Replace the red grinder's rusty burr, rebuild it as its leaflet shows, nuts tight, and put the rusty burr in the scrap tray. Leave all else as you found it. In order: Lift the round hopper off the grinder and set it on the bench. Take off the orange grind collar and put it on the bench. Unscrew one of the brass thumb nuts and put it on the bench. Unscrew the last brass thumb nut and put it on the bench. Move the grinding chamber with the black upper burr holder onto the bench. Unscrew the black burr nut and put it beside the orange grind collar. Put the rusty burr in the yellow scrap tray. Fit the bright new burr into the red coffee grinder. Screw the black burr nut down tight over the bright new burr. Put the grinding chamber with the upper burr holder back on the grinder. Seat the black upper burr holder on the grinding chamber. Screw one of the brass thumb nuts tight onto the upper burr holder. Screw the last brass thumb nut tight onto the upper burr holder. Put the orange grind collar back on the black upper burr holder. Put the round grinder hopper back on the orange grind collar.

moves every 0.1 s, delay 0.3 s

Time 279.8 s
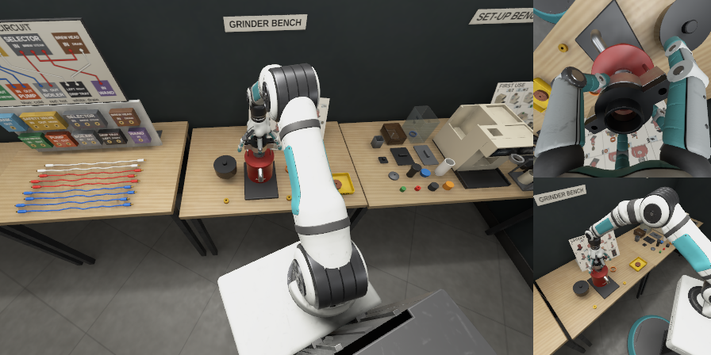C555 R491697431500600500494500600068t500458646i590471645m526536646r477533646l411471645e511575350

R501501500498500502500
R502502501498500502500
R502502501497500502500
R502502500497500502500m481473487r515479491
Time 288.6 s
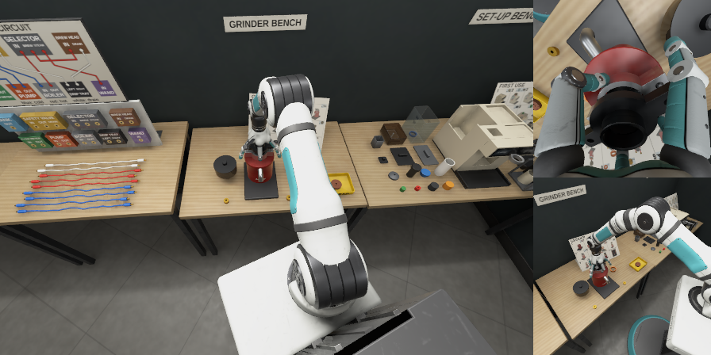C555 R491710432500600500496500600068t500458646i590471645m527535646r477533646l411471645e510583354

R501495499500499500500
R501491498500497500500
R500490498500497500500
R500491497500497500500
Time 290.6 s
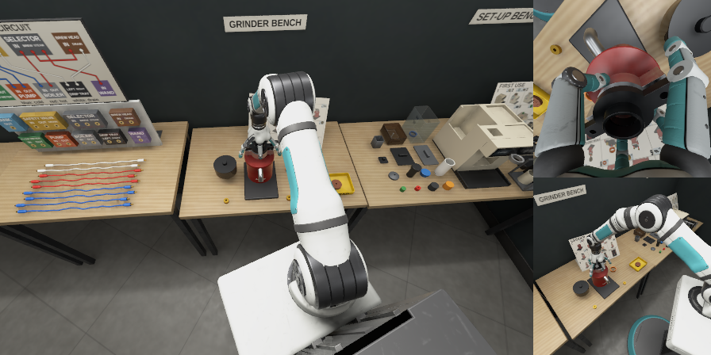C555 R491707431500600500495500600068t500458646i590471645m526536646r476533646l411471645e510581353

R500508500
R501507500
R501503500
R501500500
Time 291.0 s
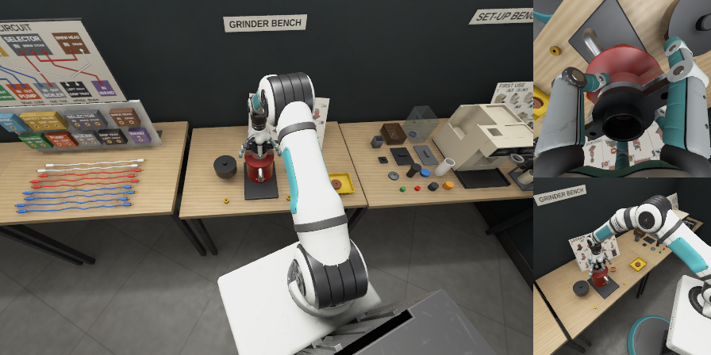C555 R491708432500600500496500600068t500458646i590471645m526535646r477533646l411471645e510582354

hold
hold
R501495499500499500500
R501492498500497500500
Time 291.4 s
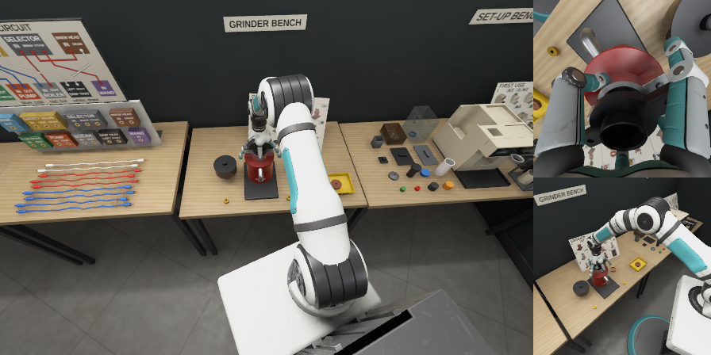C555 R491710432500600500496500600068t500458646i590471645m526535646r477533646l411471645e510583354

R501490498500497500500
R501491497500497500500
R501494498
R501496498
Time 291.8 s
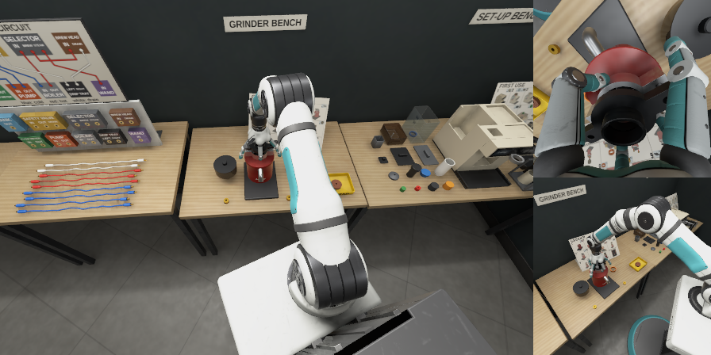C555 R491708431500600500492500600068t500458646i590471645m525536646r476533646l411471645e510582354

Rt501531486m481470485r515482491
hold
R501499499500502500500
R501499500500503500500
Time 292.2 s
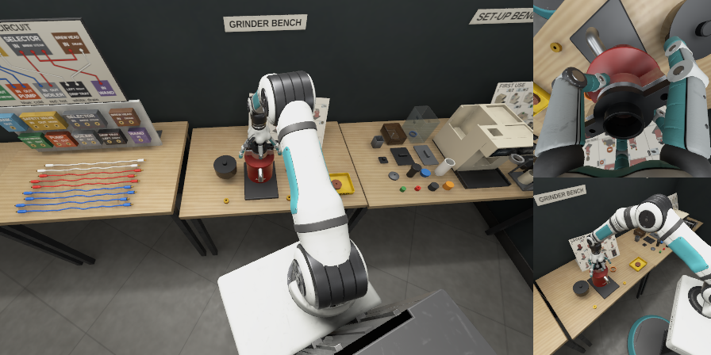C555 R491707431500600500491500600068t500458646i590471645m524536646r475533646l411471645e510581353

hold
hold
hold
hold
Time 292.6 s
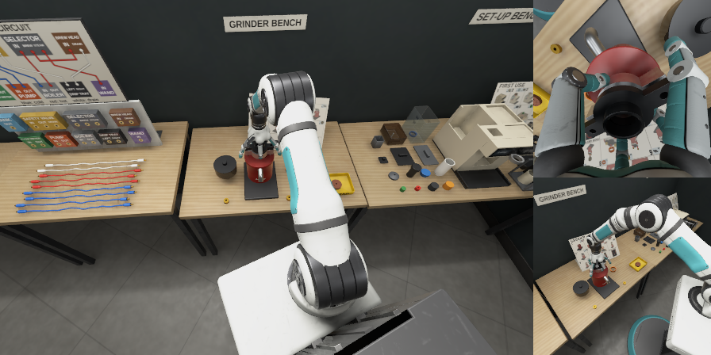C555 R491707431500600500493500600068t500458646i590471645m525536646r476533646l411471645e510581353

hold
R501498500500502500500
R501497500500503500500
hold
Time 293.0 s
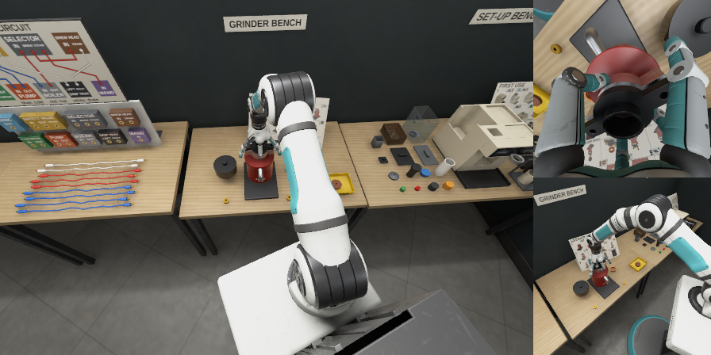C555 R491707431500600500493500600068t500458646i590471645m525536646r476533646l411471645e510581353

R501499500
R500503500
R500507500
R501507500
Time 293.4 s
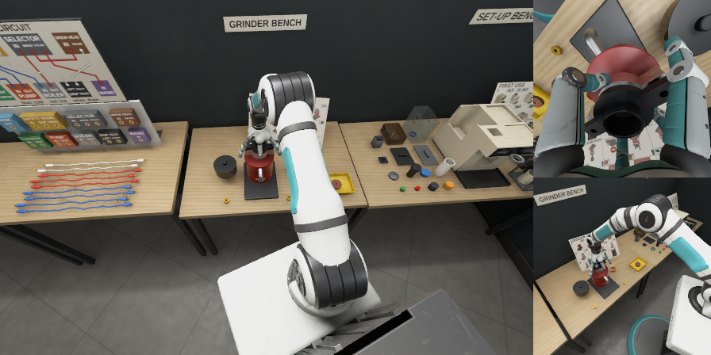C555 R491707431500600500495500600068t500458646i590471645m526535646r477533646l411471645e510581353

R501504500
hold
hold
hold
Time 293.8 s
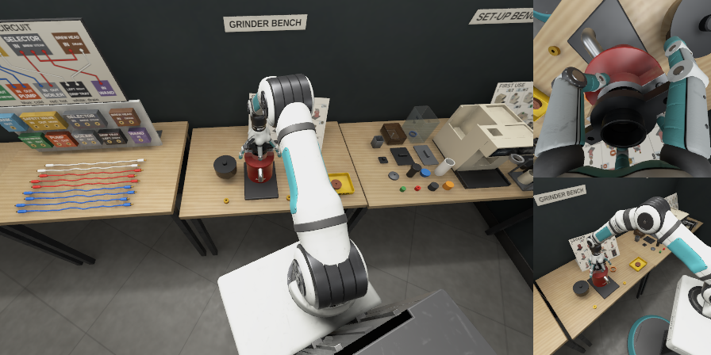C555 R491710432500600500495501600068t500458646i590471645m526535646r477533646l411471645e510583354

R501495499500499500500
R500491498500497500500
R500490497500497500500t501531486m479471485r513482492
R501491497500497500500
